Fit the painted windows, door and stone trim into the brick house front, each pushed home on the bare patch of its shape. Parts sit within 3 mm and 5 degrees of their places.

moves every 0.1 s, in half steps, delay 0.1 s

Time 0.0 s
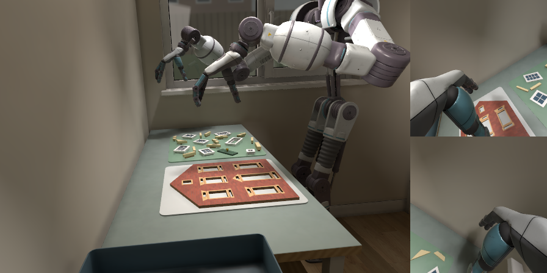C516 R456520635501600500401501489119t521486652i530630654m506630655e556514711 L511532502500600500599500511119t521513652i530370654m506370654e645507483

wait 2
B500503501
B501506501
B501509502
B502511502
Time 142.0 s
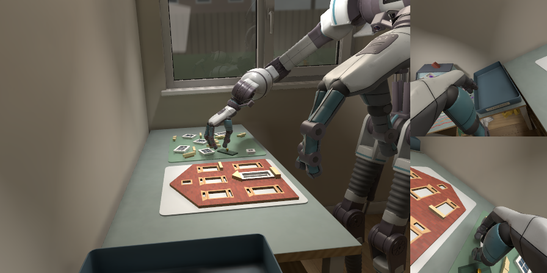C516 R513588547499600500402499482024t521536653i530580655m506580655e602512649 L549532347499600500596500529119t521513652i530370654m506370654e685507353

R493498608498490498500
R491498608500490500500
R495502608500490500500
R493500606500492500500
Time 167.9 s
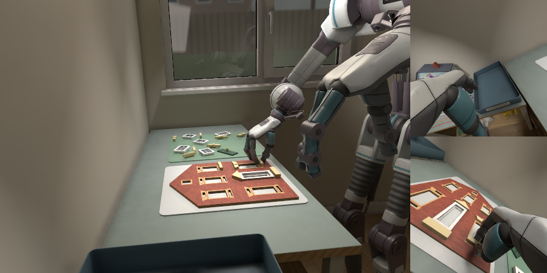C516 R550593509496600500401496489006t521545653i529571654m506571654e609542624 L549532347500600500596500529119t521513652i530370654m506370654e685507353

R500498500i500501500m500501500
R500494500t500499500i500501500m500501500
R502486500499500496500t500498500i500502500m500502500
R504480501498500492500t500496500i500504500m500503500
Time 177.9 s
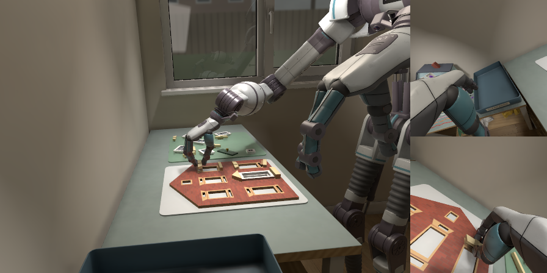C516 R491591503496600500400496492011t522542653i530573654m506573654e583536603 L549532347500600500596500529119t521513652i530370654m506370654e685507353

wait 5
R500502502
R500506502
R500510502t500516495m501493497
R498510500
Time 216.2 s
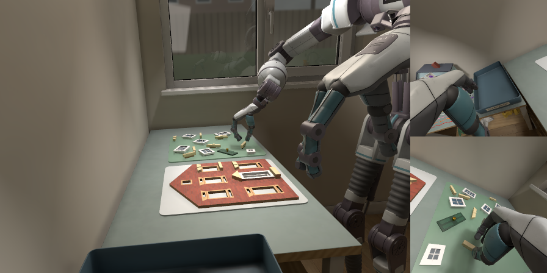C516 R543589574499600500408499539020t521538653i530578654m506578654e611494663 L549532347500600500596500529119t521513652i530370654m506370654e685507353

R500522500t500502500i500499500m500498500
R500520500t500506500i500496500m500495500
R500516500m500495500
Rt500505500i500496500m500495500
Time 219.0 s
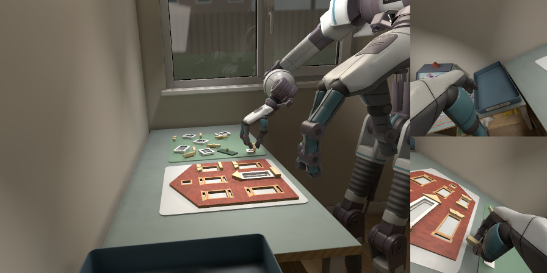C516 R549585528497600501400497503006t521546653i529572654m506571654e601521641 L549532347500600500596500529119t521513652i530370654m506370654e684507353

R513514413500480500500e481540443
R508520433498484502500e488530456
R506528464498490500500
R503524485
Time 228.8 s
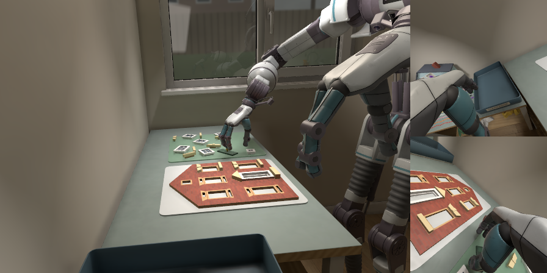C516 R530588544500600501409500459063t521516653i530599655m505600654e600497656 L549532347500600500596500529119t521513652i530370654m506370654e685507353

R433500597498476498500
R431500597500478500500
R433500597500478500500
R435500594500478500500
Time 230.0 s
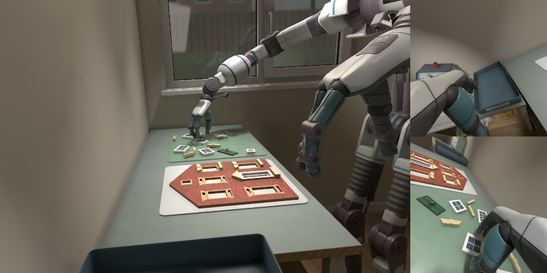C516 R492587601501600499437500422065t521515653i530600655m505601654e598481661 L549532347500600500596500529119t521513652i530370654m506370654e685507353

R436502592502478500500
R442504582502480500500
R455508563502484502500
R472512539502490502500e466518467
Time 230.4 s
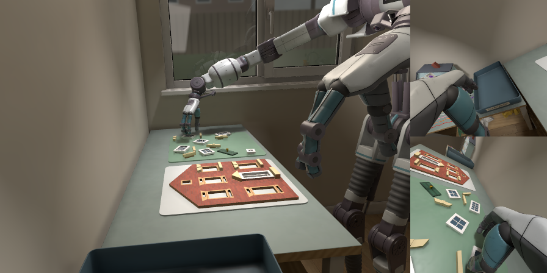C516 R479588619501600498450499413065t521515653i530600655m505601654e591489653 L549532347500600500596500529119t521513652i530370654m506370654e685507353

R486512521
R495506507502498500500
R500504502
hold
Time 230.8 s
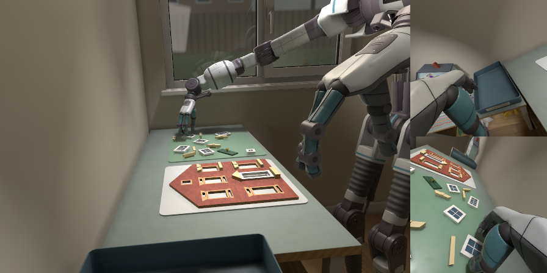C516 R475590625501600498455499411065t521515653i530600655m505601654e586492648 L549532347500600500596500529119t521513652i530370654m506370654e685507353

hold
hold
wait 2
R500508500
R498516498502500500500
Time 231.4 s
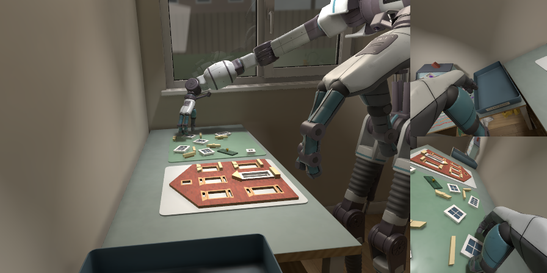C516 R475590625501600499455499411065t521515653i530600655m505601654e586492648 L549532347500600500596500529119t521513652i530370654m506370654e685507353

R498524498
R498524500t500504500i500498500m500498500
R500522500t500507500i500495500m500495500
R502516500
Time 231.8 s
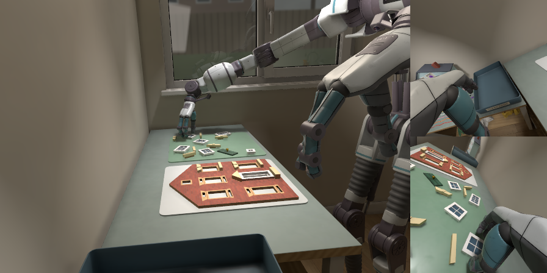C516 R475594625501600500455500411064t521516653i530600655m505600654e585495646 L549532347500600500596500529119t521513652i530370654m506370654e685507353

R500510500t500505500i500495500m500495500
Rt500504500i500494500m500495500
R500502500t500499500i500499500m501500500
Rt500505499i500497499m500500499
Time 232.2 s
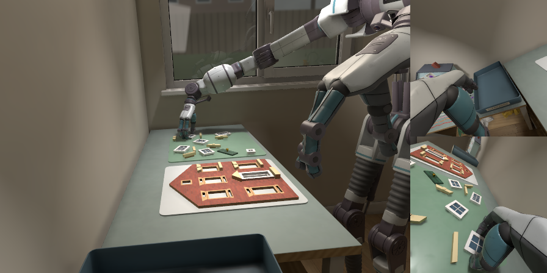C516 R475596625501600500455500411054t521521654i529595655m505595655e584496645 L549532347500600500596500529119t521513652i530370654m506370654e685507353

Rt501510498i500495499m500498499
Rt501514498i500492499m500496499
Ri500492499
Ri500491499m500495500
hold
Rm500495499
hold
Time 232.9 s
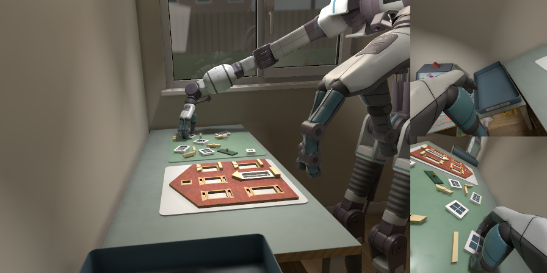C516 R475596625501600500455500411051t522522653i530594655m506594654e584496645 L549532347500600500596500529119t521513652i530370654m506370654e685507353

hold
R500502500
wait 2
R500486500
R502468498
R504450481500498502500
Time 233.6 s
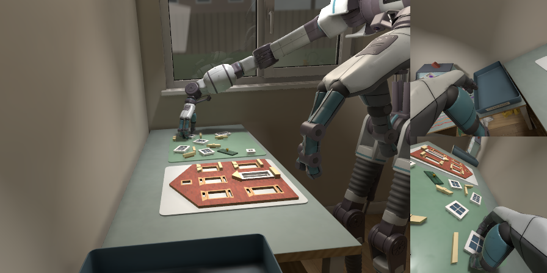C516 R475595625501600500455500411051t522522653i530594655m506594654e584496645 L549532347500600500596500529119t521513652i530370654m506370654e685507353

R511450457500494500500
R518466424500490500500e508474519
R522484403500488500500e502484510
R524496394500486500500e498496500
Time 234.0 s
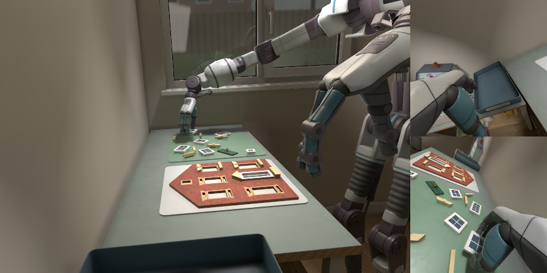C516 R478586614500600500459501409051t522522653i530594655m506594654e587490650 L550532347500600500596500529119t521513652i530370654m506370654e685507353

R522498395498486498500e492504493
R521500393498486498500e489506488
R525502392498486498500e487508487
R523498392500486500500
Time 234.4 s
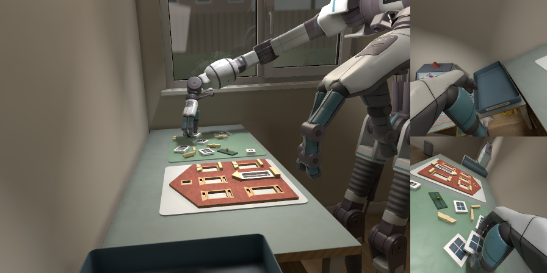C516 R482587592501600500468501405051t522522653i530594655m506594654e586490649 L549532347500600500596500529119t521513652i530370654m506370654e685507353

R524498394500486500500
R523502392498486500500
R523502392498486500500
R523500392498484500500e475512469
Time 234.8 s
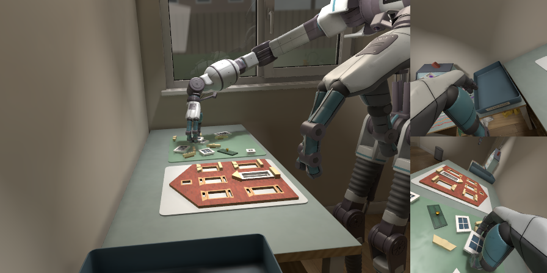C516 R487586571500600500478500403051t522522653i530594655m506594654e583492645 L549532347500600500596500529119t521513652i530370654m506370654e685507353

R524500394500484500500e472510465
R522498395500486500500e471512461
R526502394500486498500e471520459
R523500392498486498500e470520456
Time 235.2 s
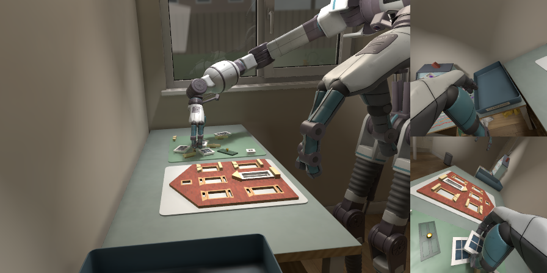C516 R492586546500600500489500401051t522522653i530594655m506594654e576496636 L549532347500600500596500529119t521513652i530370654m506370654e685507353

R523502392498486500500e469520454
R521498393500486500500
R524500394500486500500
R526502394500486500500
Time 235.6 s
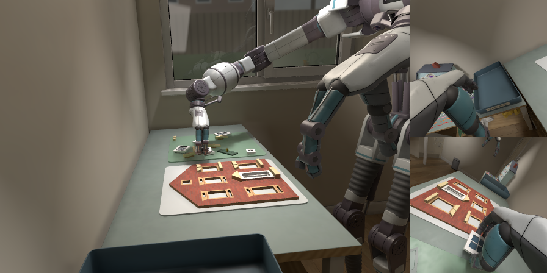C516 R496586527501600500498500400051t522522653i530594655m506594654e571499629 L549532347500600500596500529119t521513652i530370654m506370654e684507353

R522502397500486500500e471516441
R519510410500488500500e473514443
R515520429498492500500
R511526459498494500500
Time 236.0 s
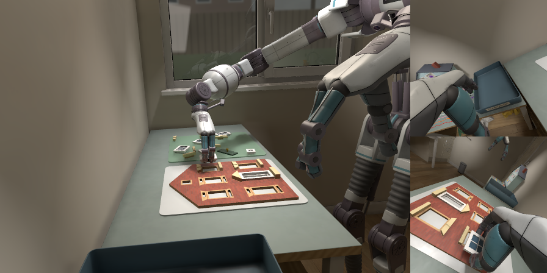C516 R500588507500600501507501400051t522522653i530594655m506594654e565503617 L549532346500600500596500529119t521513652i530370654m506370654e685507353

R504520483
R500510498
R500506500
R500502500
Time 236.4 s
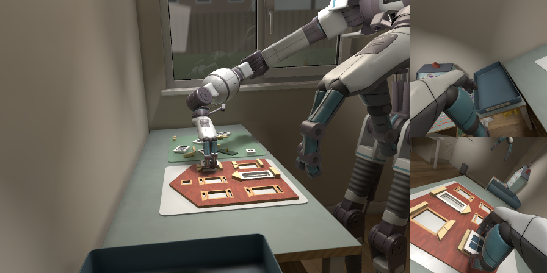C516 R501591503500600500509500400051t522522653i530594655m506594654e564506612 L549532347500600500596500529119t521513652i530370654m506370654e685507353

hold
hold
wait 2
R500502500502500500500
R500504500
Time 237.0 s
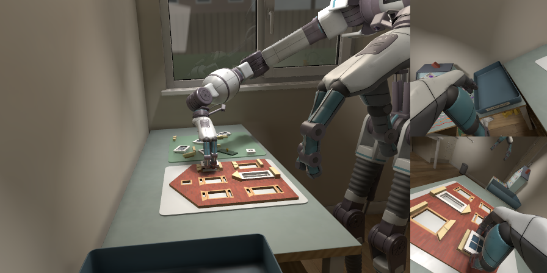C516 R501591503500600500509500400051t522522653i530594655m506594654e564506612 L549532347500600500596500529119t521513652i530370654m506370654e685507353

R500506498
R500510498
R500510498
R500510500
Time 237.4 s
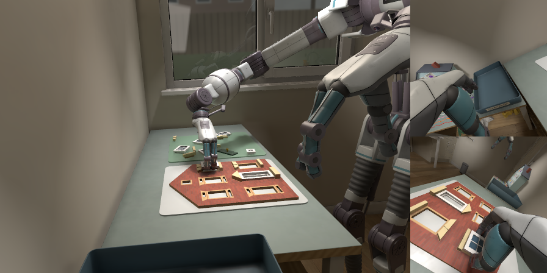C516 R501592503501600501509501400051t522522653i530594655m506594654e564506611 L549532347500600500596500529119t521513652i530370654m506370654e685507353

R500506500
R500506500
hold
hold
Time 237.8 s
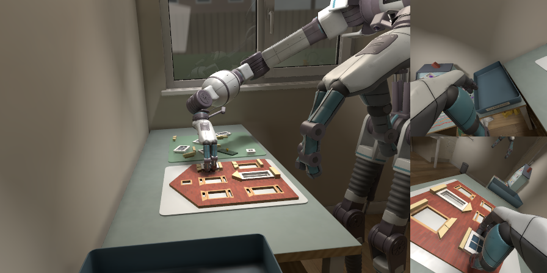C516 R501594503500600501509500400051t522522653i530594655m506594654e564507611 L549532347500600500596500529119t521513652i530370654m506370654e685507353

Rt500510499i500494499m500497499
R500500500t500503500i500498500m500499500
Rt500499500i500501500m500501500
hold
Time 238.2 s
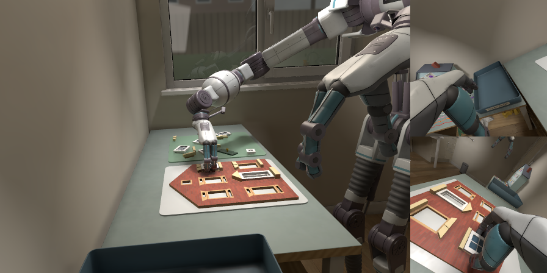C516 R501594503501600500509500400053t522521653i530594655m506595654e564507611 L549532347500600500596500529119t521513652i530370654m506370654e685507353

Rt500499500i500501500m500501500
R500498500i500501500m500501500
R500492500t500497500i500503500m500503500 L500500500
R500486500t500502500i500499500m500498500
R500486500t500506500i500499500m500495500
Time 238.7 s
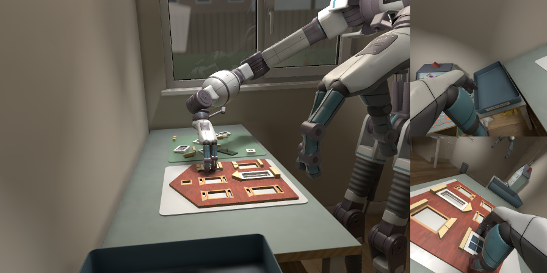C516 R501594503501600501509501400056t521520653i530596655m506597654e564507611 L549532347500600500596500529119t521513652i530370654m506370654e685507353

R500492500t500506500i500499500m500491500
Rt500505500i500501500m500495500
Rt500504500m500495500
Rt500504500
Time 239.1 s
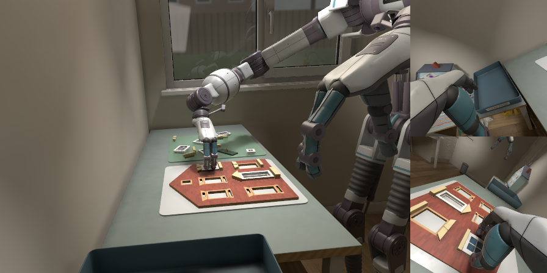C516 R501592503500600501509501400048t522525653i530596655m506590654e564506611 L549532347500600500596500529119t521513652i530370654m506370654e685507353

R500502500t500501500i500498500m500499500
R500506500t500506499i500494500m500498500
R500510500t500502500i500497500m500499500
Ri500495500
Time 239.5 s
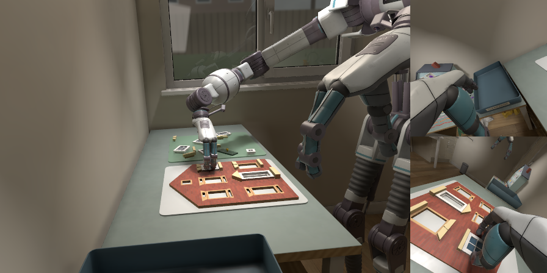C516 R501592503500600501509501400042t522528653i530594655m506587654e564506611 L549532347500600500596500529119t521513652i530370654m506370654e685507353

Rt500498500i500498500
R500492502t500504499i500496499m500499500
R500480502t500510498i500494499m500498500
R500480500t501511498i500493499m500497499
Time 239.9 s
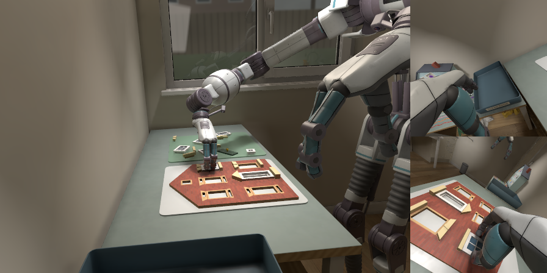C516 R501592503501600500509500400038t522530653i530590655m506586654e564507611 L549532347500600500596500529119t521513652i530370654m506370654e685507353

Rt500496501i500499501m500502501
Rm500503501
hold
R498498500
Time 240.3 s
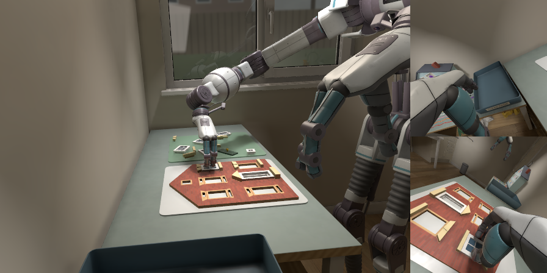C516 R501590503500600501509501400033t522533653i530586655m506586655e564506612 L549532347500600500596500529119t521513652i530370654m506370654e685507353

R500492508500502500500
R501486522t500503500i500497500m500498500
R504486546500506500500t500506500i500494500m500495500e513480540
R505494569500508500500m500494500e523478556
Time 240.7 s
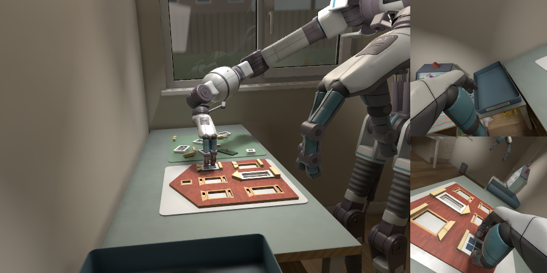C516 R501588505500600501508501400036t522530653i530586655m506587655e564505614 L549532347500600500596500529119t521513652i530370654m506370654e685507353

R506500591500510500500t500502500i500498500m500499500e532478569
R508502601500510498500t500505499i500496499m500498499
R507498605500512500500t500501500i500498500m500499500
R505498605500512500500i500499500m500498500
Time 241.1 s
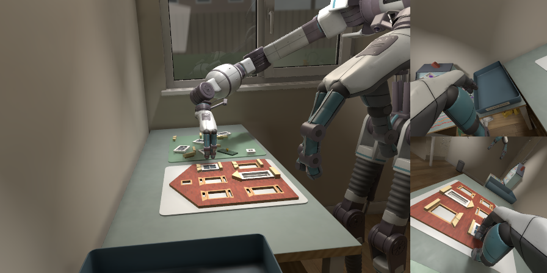C516 R502588522500600501502501400026t522536653i530581655m506582655e570500627 L549532347500600501596500529119t521513652i530370654m506370654e685507353

R507502605500512500500
R507500605500512498500e542470562
R507500605500510498500e542466558
R507500605500510500500
